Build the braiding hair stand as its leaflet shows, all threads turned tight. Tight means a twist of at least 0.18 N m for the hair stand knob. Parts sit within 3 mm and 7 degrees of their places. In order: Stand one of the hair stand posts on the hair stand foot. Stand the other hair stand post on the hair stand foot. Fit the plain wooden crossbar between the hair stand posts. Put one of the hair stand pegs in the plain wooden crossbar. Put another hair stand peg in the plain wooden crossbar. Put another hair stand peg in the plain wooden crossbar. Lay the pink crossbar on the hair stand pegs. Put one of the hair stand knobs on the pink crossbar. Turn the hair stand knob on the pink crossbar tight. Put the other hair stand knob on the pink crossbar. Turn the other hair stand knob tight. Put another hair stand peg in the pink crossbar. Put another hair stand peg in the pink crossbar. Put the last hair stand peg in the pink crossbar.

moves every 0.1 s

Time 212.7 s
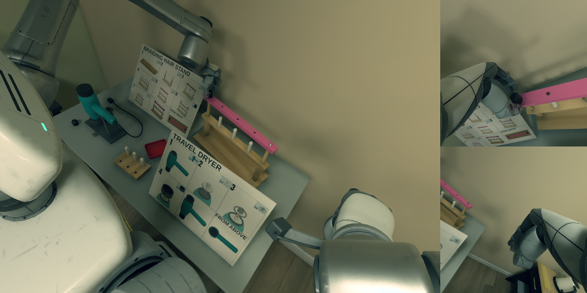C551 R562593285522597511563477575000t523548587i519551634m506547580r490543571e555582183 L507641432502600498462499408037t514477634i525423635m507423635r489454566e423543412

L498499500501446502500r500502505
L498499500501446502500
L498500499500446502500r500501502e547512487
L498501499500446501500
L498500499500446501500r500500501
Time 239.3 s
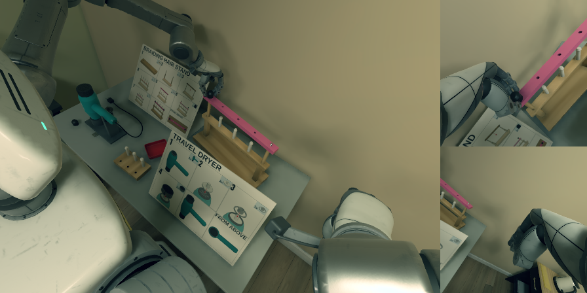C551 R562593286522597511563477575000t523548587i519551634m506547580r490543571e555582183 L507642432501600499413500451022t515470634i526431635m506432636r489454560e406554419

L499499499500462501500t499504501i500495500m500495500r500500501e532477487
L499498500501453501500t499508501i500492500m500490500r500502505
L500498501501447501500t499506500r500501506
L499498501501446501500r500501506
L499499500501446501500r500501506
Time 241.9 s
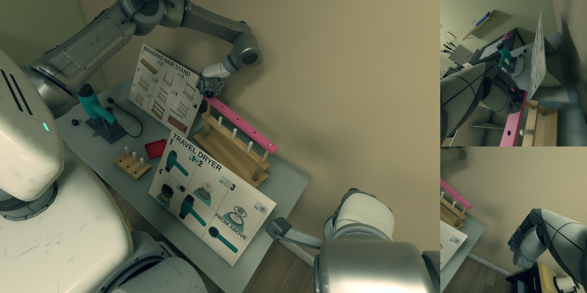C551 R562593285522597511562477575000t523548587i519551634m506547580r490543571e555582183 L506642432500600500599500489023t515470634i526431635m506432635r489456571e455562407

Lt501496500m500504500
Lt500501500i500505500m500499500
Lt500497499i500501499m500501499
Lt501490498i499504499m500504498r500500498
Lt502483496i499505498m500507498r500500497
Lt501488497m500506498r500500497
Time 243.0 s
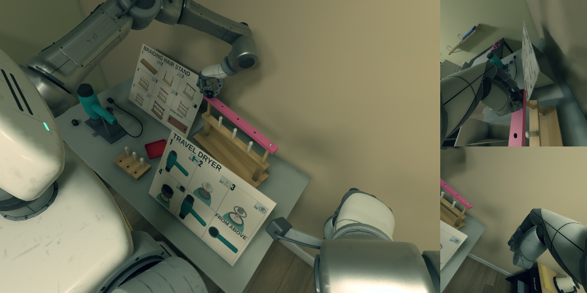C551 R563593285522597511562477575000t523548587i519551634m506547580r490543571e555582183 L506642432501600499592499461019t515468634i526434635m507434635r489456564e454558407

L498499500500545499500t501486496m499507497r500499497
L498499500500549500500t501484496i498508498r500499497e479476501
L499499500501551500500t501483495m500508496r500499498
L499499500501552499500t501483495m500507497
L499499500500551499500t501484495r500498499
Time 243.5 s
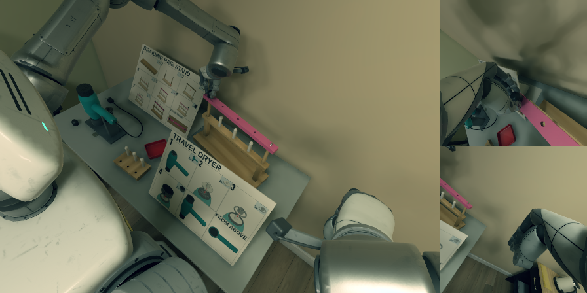C551 R563593285522597511562477575000t523548587i519551634m506547580r490543571e555582183 L507642432500600500527500404018t516468634i526433636m507434635r489454561e441547408

L498499500500551499500t501484495
L499499500500552499500t501484495m500508497e456497513
L499499500499552499500t501484495
L498500500499551499500t501484495
L498500500499551499500t501484495e455516517
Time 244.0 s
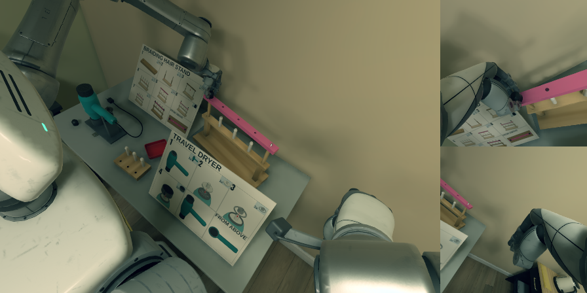C551 R562593285522597511562477575000t523548587i519551634m506547580r490543571e555582183 L507642432499600500439499421018t516468634i526433636m507434635r489453560e418546414

L498500500499546498500t501484495
L498500501499540498500t501484495
L499499502499530498500t501484495
L499499502499521498500t501484495
L499499501499511499500t501484496
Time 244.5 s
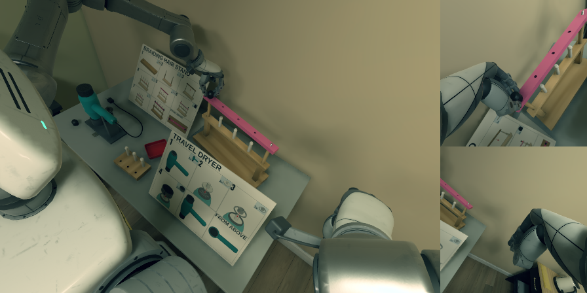C551 R562593286522597511562477575000t523548587i519551634m506547580r490543571e555582183 L507642432500600500406500467018t516468634i526433636m507434635r489453560e403558421

Lt501484496
Lt501484496
Lt501484495
Lt500488497i499506498m500506498
L499500499500499499500t500496499i500502499m500502499
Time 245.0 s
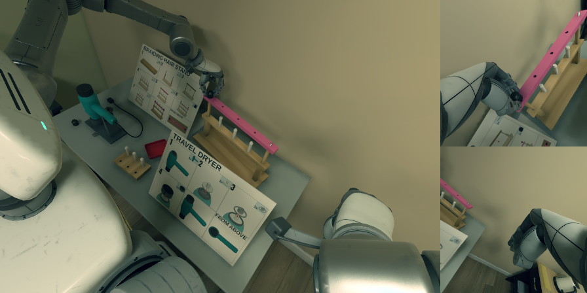C551 R562593285522597511562477575000t523548587i519551634m506547580r490543571e555582183 L507642432500600500405500468019t515468634i526433636m507433635r489453560e402560421

L499500499500497499500t500501500i500499500m500499500
L498500499500493500500
L499500499500487501500t500501500i500499500m500499500
L499499499500477501500i500499500m500499500e522473488
L499499499500467500500t500503500i500497500m500497500
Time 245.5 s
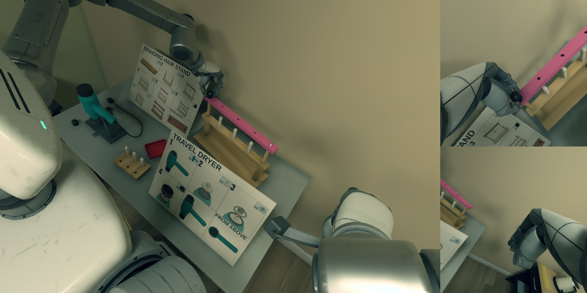C551 R562593286522597511563477575000t523548587i519551634m506547580r490543571e555582183 L507642432501600499416500445023t515470634i526431636m507431635r489453560e407553419

L499498500500457500500t499506500i500492500m500493500r500502503
L500498500501450501500t499507500i500491500m500491500r500503507e548477481
L500498500501447501500t499504500r500503507
L499499500501446501500t500501500m500497500r500501506
L498499500501446502500r500500504e552500483
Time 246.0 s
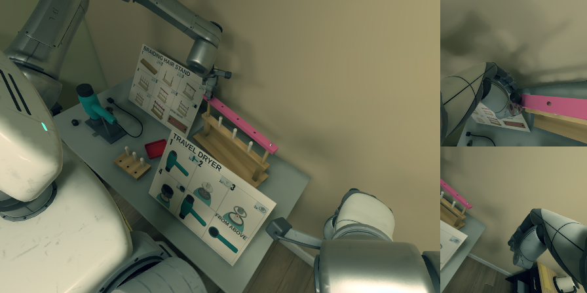C551 R563593285522597511563477575000t523548587i519551634m506547580r490543571e555582183 L507642432502600499491499400038t514477634i526422636m507422635r489456568e427543411

L498499500501446502500r500500503
L498499499500446502500
L498500499500446501500r500500501
L498500499500447501500e537523492
L498500499499448501500
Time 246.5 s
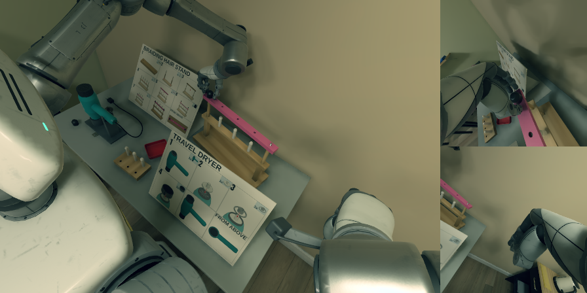C551 R562593285522597511562477575000t523548587i519551634m506547580r490543571e555582183 L506642432501600500576499435038t514476634i526422636m507422635r489456571e448550406

L499499499499452501500
L498500499499459501500
L498500499499469501500
L498500499500479500500
L498500499500489500500
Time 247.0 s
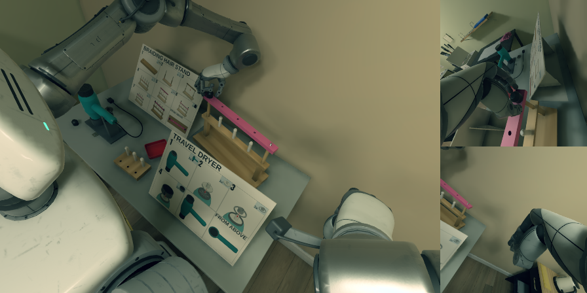C551 R562593285522597511562477575000t523548587i519551634m506547580r490543571e555582183 L506642432501600500599499488038t514476634i526422636m507422635r489456571e456560406

hold
hold
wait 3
Lt501496500i500504500m500504500
Lt501495500i500506500m500505500
Lt501495500i500506500m500505500
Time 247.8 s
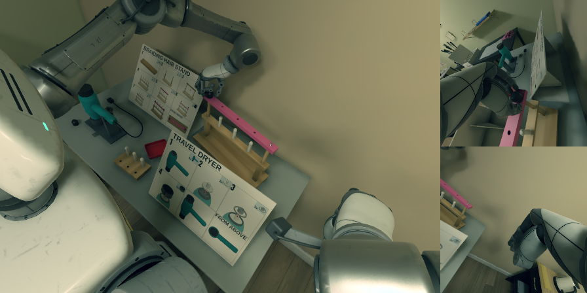C551 R562593285522597511562477575000t523548587i519551634m506547580r490543571e555582183 L506642432500600500599500489032t515473634i526425636m507426635r489456571e456561406

Lt501496500i500506500m500505500
Lt501496500i500506500m500505500
Lt501496500i500506500m500505500
Lt501496500i500506500m500505500
Lt500501500i500501500m500505500
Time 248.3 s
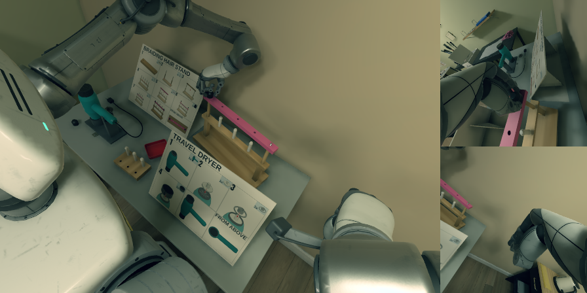C551 R562593285522597511562477575000t523548587i519551634m506547580r490543571e555582183 L506642432500600500599500489021t515470635i526433636m507433636r489456571e456561406

Lt500496499i499503499m500501499
Lt501488497i499506498m500503498r500500498
Lt502481495i498509497m499505497r500500497
L499499500t502481495m499507497r500500497
L499499500500504500500t502482495i498510497m499508497r500500497
L498499500500512500500t501483495i498511497m500508497r500500497
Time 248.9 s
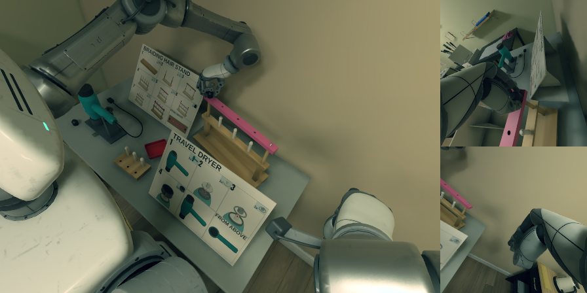C551 R562593285522597511562477575000t523548587i519551634m506547580r490543571e555582183 L507642432500600500599500487018t516467634i526433636m506433635r489456567e456561406

L498499500500522499500t501483495r500500497
L498499500500532499500t501483495r500499497e493480496
L498499500500539500500t501483495r500499497
L499499500501544500500t501483494r500499497
L499499500501545499500t501483494r500499497
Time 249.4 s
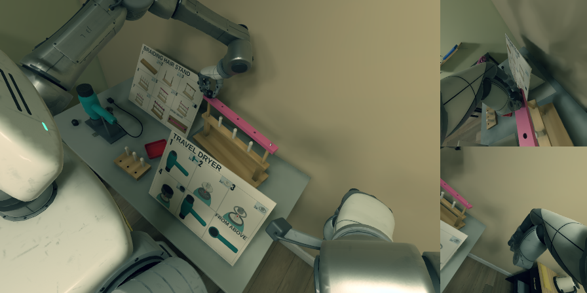C551 R562593285522597511562477575000t523548587i519551634m506547580r490543571e555582183 L506642432500600500575499434018t516468634i525434636m507434635r489455562e450551405

L498499500500546499500t501483495
L498499500500546500500t501483495r500499499
L499499500500546500500t501483495
L499499500500544499500t501483495e468491509
L499499500500541499500t501483495
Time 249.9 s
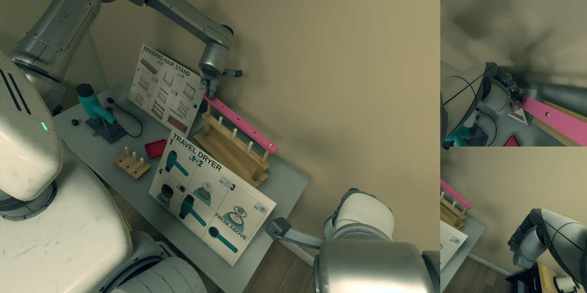C551 R562593285522597511562477575000t523548587i519551634m506547580r490543571e555582183 L507642432500600499503499400018t516468634i525434636m507434635r489454561e435543409

L499499499500534499500t500483495
L499499500500525499500t500483495
L499499500500516499500t500483495
Lt500483495
Lt500483495
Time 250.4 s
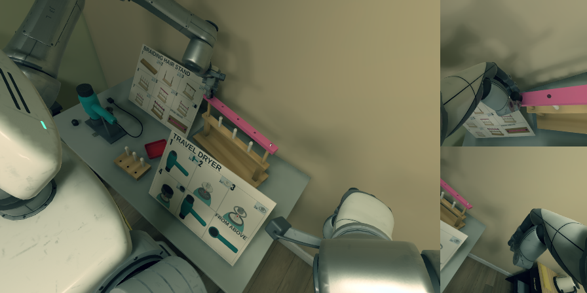C551 R562593285522597511562477575000t523548587i519551634m506547580r490543571e555582183 L507642432500600500464500407018t516468634i525434636m506434635r489454561e424543412

L499499499500500499500t500483495
Lt500483495i499510496
Lt500483495
Lt501475492i498514495m500511496
Lt501470489i497516494m500513494
L499498500500503500500t501470488
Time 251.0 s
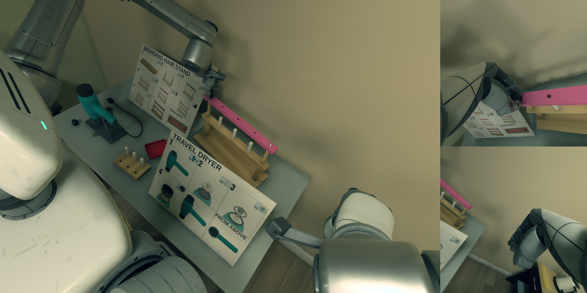C551 R562593285522597511562477575000t523548587i519551634m506547580r490543571e555582183 L507642432500600500464500407017t516467634i526434636m507434635r489454561e424543412

L499499500500509500500t501470489i497517494m499514494
L499499500500517499500t501471489
L498498499500524499500t501471489
L498499499500528499500t501471488
L498499499500529500500t501471488
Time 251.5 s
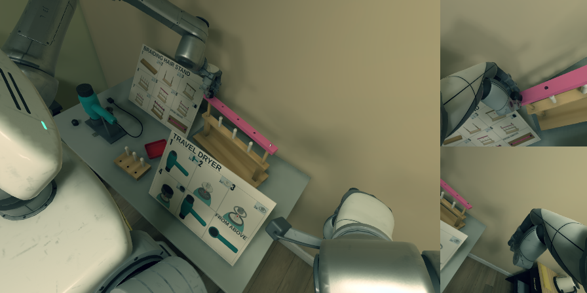C551 R562593285522597511562477575000t523548587i519551634m506547580r490543571e555582183 L507642432500600500437500423016t516466634i526434636m506434635r489454561e416546415

L499499499500528500500t501471488
L500499499499526499500t501471489i497518493
L500499499499523499500t500471489
L499499499500519499500t500471489
L499499499500516499500t500471488m500512494
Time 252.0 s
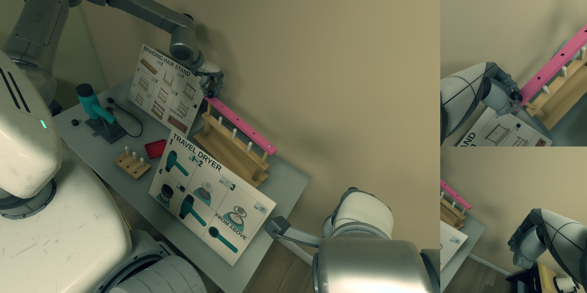C551 R562593286522597511562477575000t523548587i519551634m506547580r490543571e555582183 L507642433500600500410500455016t516466634i526434636m506435635r489454561e406554419

L499499498500513499500t500471488e491515506
L499499498500509499500t500471488
Lt500471489
L500499498499502500500t500471489
Lt500471489
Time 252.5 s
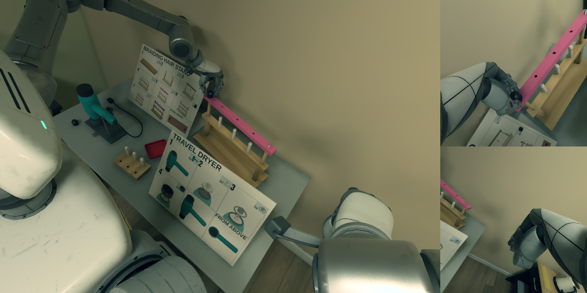C551 R562593286522597511562477575000t523548587i519551634m506547580r490543571e555582183 L507642432501600500406501467016t516466634i526433636m505435635r489454561e403558421

Lt499471489
Lt499471489
Lt499485496i499509497m501506498
Lt500499500i500500501m500501500
Lt500501500i500499500m500499500
L499499498
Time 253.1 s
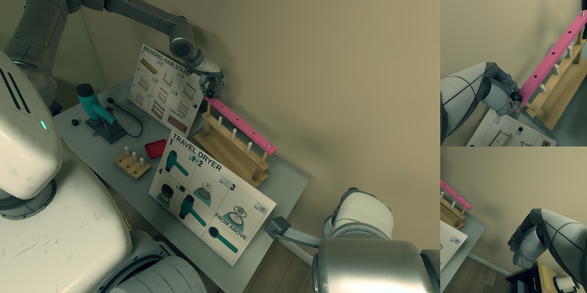C551 R562593286522597511562477575000t523548587i519551634m506547580r490543571e555582183 L507642432501600499405500467020t515469634i526432636m505434635r489454561e403558421

Li500499499m500499499
Lt500500499i500498500m500499500
Lt500503499i500495500m500495500
Lt499507500i500492500m500490500r500502505
Lt498511500i500490500m501487500r500503507
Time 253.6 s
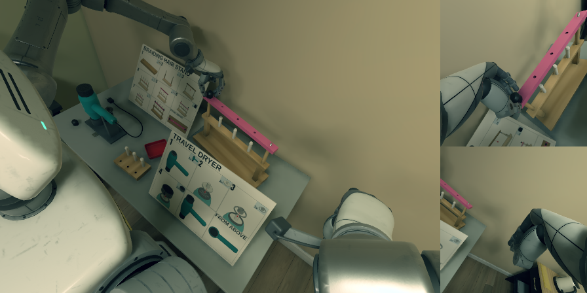C551 R562593285522597511562477575000t523548587i519551634m506547580r490543571e555582183 L507642432501600499405500468032t515474634i526426636m505426635r489455563e403559421

Lt499508500i500492499m501491500r500503507
Lt500503500m501496500r500501506
hold
L499494500
L499483500
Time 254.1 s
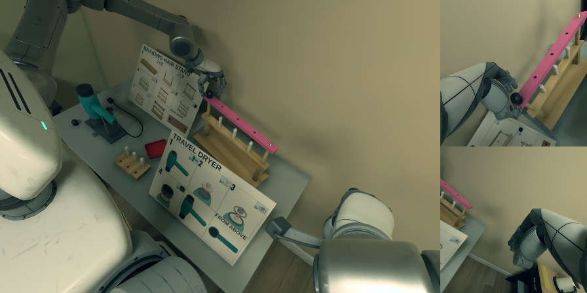C551 R562593286522597511562477575000t523548587i519551634m506547580r489543571e555582183 L507641432501600499405500468043t514479634i526420635m507419635r489457571e403558421

L498473500500497500500r500500501
L494467499501493499500
L488465499501488499500e490472487
L479466498502484498500
L472471497503482497500
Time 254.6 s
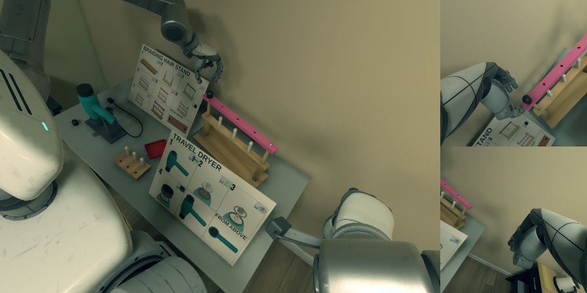C551 R562593285522597511562477575000t523548587i519551634m506547580r490543571e555582183 L501625432503600502413504451043t514479634i526419635m507419635r489457571e397547415

L467478497503481497500
L465485497503481497500
L464491497503481496500
L465494497503481496500
L466496497503481496500
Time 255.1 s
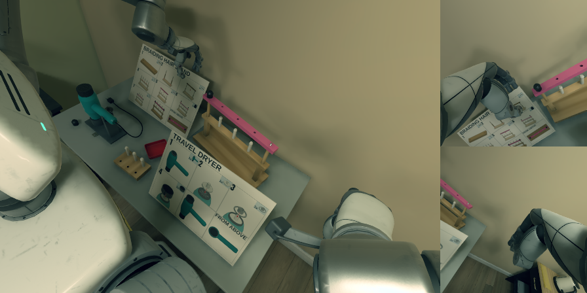C551 R562593285522597511562477575000t523548587i519551634m506547580r490543571e555582183 L484618430510599509435513425043t514479634i526419635m507419635r489457571e383540408

L467498497503481496500
L467500496503481496500
L468501497503481497500
L468501497503481497500e491498496
L469503497502481497500e493498497
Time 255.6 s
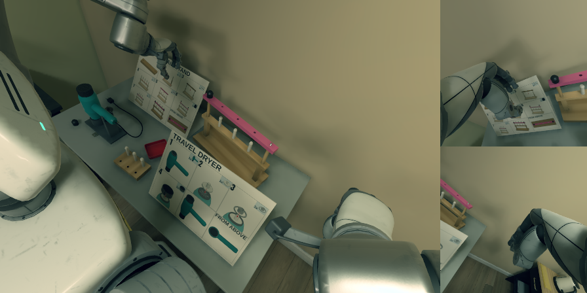C551 R562593286522597511562477575000t523548587i519551634m506547580r490543571e555582183 L468618429514597518465522409043t514479634i526419635m507419635r489457571e373540405

L470503497502481496500e494500498
L470504497501481496500e496501498
L470505497501481497500e498501500
L471505497501480497500e499502502
L471505497500480497500e501502501
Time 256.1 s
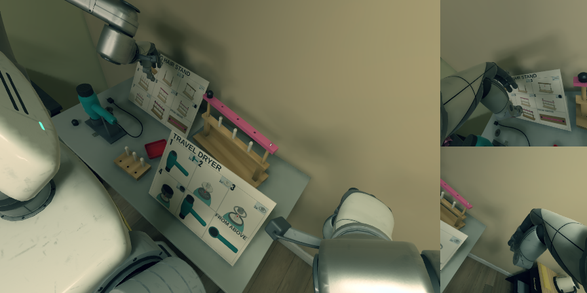C551 R562593285522597511562477575000t523548587i519551634m506547580r490543571e555582183 L454620427515596525499525403043t514479634i526419635m507419635r489457571e369541404

L472506497499480497500e501501501
L472506497499481498500e501501501
L472506498499481498500e500502502
L472507498498480498500e500503502
L472508498497480498500e499503502
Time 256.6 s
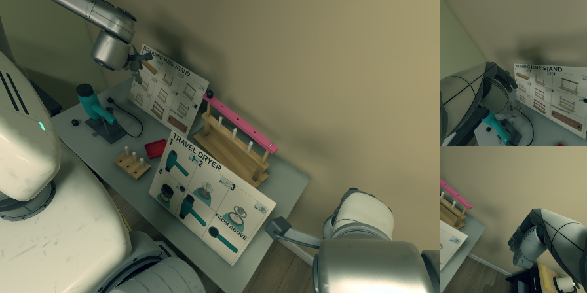C551 R562593285522597511562477575000t523548587i519551634m506547580r490543571e555582183 L440624426511596527533522408043t514479634i526419635m507419635r489457571e368543404

L473507498498480498500
L474507498498481497500
L474507498498481497500
L473508498498480498500
L474508498498480498500
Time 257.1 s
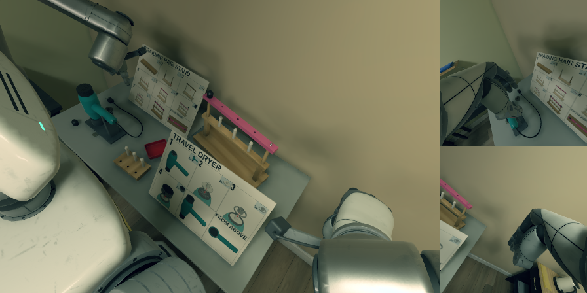C551 R562593285522597511562477575000t523548587i519551634m506547580r490543571e555582183 L427627425508596527564516425043t514479634i526419635m507419635r489457571e364546405

L475508498498481498500
L474508498499481497500
L474508498499481497500
L475508498499481497500
L475508498499480498500e492506499
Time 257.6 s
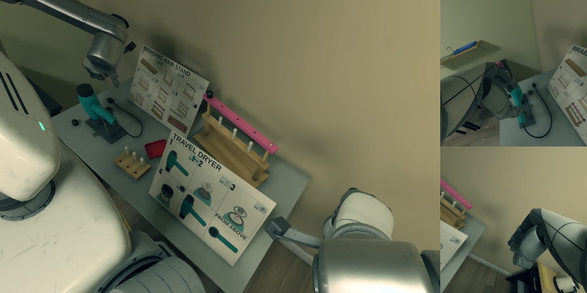C551 R562593285522597511562477575000t523548587i519551634m506547580r490543571e555582183 L414632424504596527586510450043t514479634i526419635m507419635r489457571e359551404

L475508499499480498500e491507498
L476508499499481497500e488508496
L476509498500481497500e487511497
L475509498500481497500e484515496
L475510498500481497500
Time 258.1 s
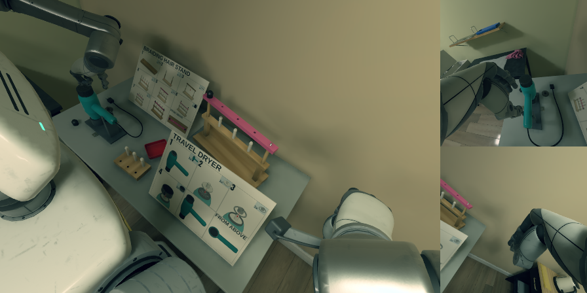C551 R562593286522597511562477575000t523548587i519551634m506547580r490543571e555582183 L401637423500596527598505483043t514479634i526419635m507419635r489457571e351557402

L475510499500481497500
L475510499500481497500
L475510498500481497500
L476510498500481497500
L476511498500481497500
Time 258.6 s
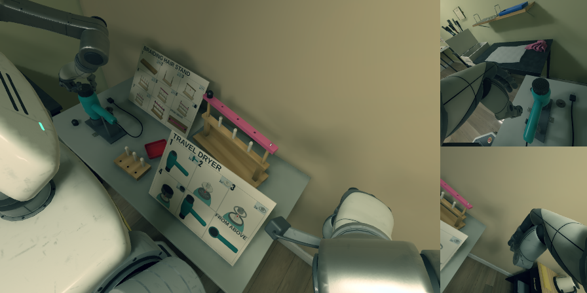C551 R562593286522597511562477575000t523548587i519551634m506547580r490543571e555582183 L389642423496596527599499517043t514479634i526419635m507419635r489457571e342563397

L476511499500481497500
L475511499499481497500
L475511499499481497500
L475512499499481497500e488506488
L475513499498481497500e488503488
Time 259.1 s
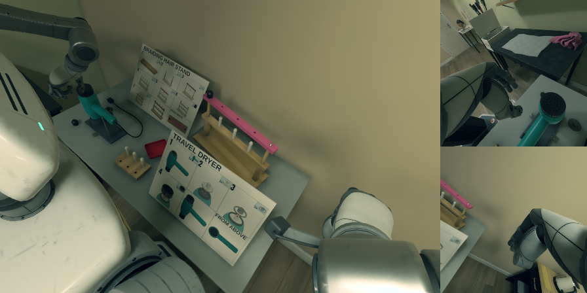C551 R562593286522597511562477575000t523548587i519551634m506547580r490543571e555582183 L376649422493597523587494550043t514479634i526419635m507419635r489457571e334568390

L475513499498481496500
L475513500498482496500
L474514500497482496500
L474515499497481496500
L475515500497481497500
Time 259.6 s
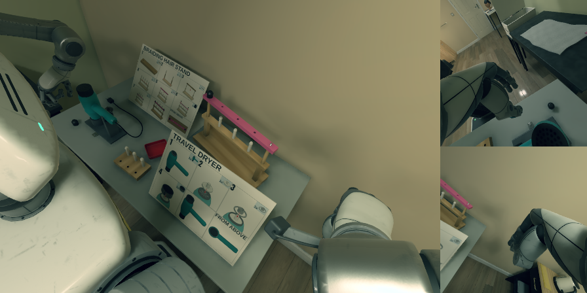C551 R562593286522597511562477575000t523548587i519551634m506547580r490543571e555582183 L363657422493598516564492576043t514479634i526419635m507419635r489457571e329570384

L475516500496482497500e498495496
L475517500496482496500
L474519500497482496500
L474520501497482496500
L474521501496482497500
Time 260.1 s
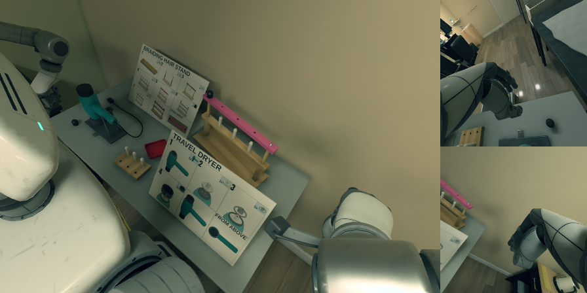C551 R562593286522597511562477575000t523548587i519551634m506547580r490543571e555582183 L350667422496600507535495593043t514479634i526419635m507419635r489457571e328569383

L475524502496481497500e509498511
L476527503497481497500e512499515
L479531503497482497500e513505519
L483534504498482497500
L492535509499484498500
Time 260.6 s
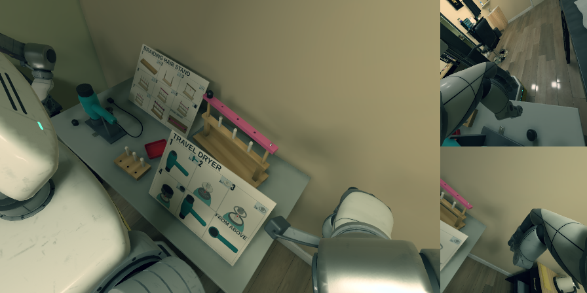C551 R562593286522597511562477575000t523548587i519551634m506547580r490543571e555582183 L339683423500600500502500600043t514479634i526419635m507419635r489457571e334571392

L505535517500487499500e519524527
L518530524500492499500e520529527
L525524527e521527524
L523515522501500500500
L513506511
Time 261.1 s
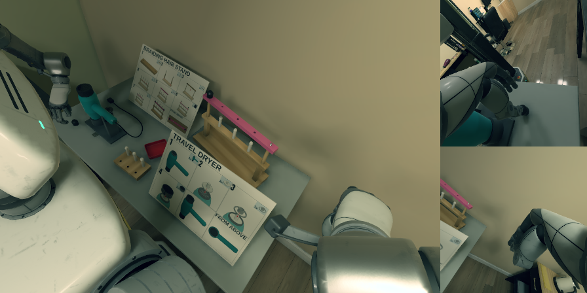C551 R562593286522597511562477575000t523548587i519551634m506547580r490543571e555582183 L348696436501600499492502600043t514479634i526419635m507419635r489457571e344584405

hold
hold
hold
hold
hold
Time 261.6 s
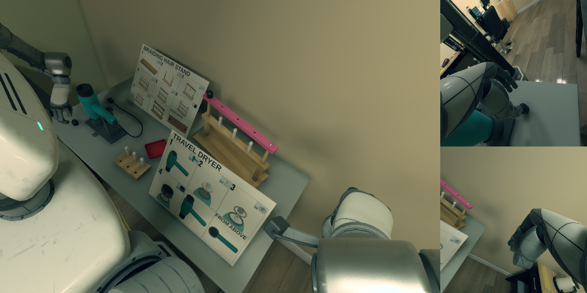C551 R562593286522597511562477575000t523548587i519551634m506547580r490543571e555582183 L348696436501600499493501600043t514479634i526419635m507419635r489457571e344584405

L502499499
hold
hold
L500499499
hold
L501500500
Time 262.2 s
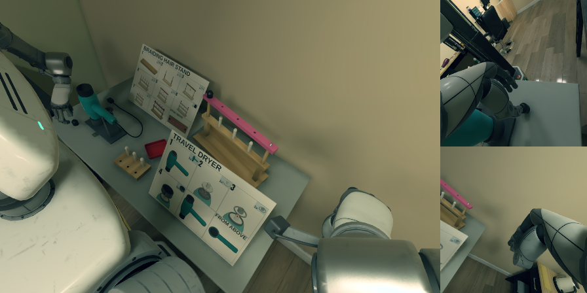C551 R562593286522597511562477575000t523548587i519551634m506547580r490543571e555582183 L349696436501600499493501600043t514479634i526419635m507419635r489457571e345585406

L504502504
L508504507
L506503506
L503501502
hold
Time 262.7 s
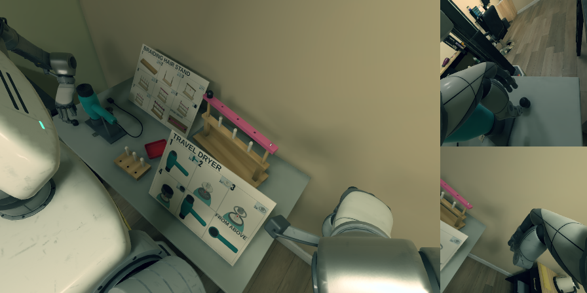C551 R562593286522597511562477575000t523548587i519551634m506547580r490543571e555582183 L351698438501600499493501600043t514479634i526419635m507419635r489457571e347587407

L500499499
hold
hold
L499507500t500499500i500501500m500501500
L498515501501500500500t500497500
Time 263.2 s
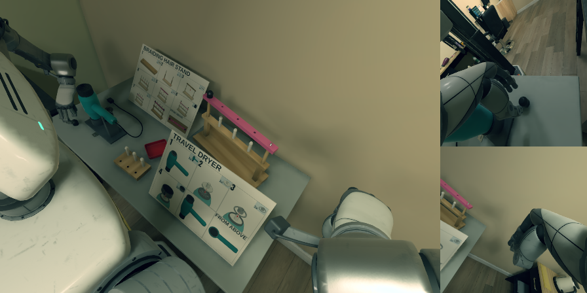C551 R562593286522597511562477575000t523548587i519551634m506547580r490543571e555582183 L351700439501600499493501600043t514479634i526420635m507420635r489457571e347588408

L498518501t500493499i500503500m500503499r500499498
L499516500t500500501i500499500m501500500r500499500
L499513499t500502500i500500501m500500501
L500511499m500499501r500500501
L499506499t500501500i500501500
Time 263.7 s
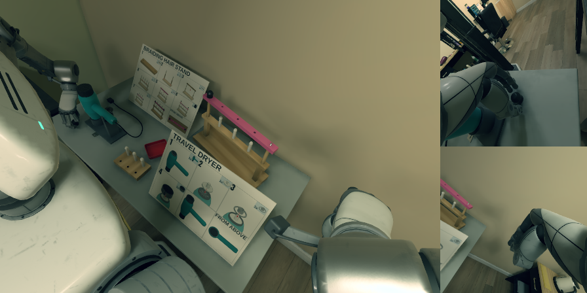C551 R562593286522597511562477575000t523548587i519551634m506547580r490543571e555582183 L350708439501600500493500600041t514478634i526420636m507421636r489456571e349594410

L500502499
hold
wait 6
Lt501496500i500503500m500504500
Lt501495500i500505500m500506500
Lt501495500
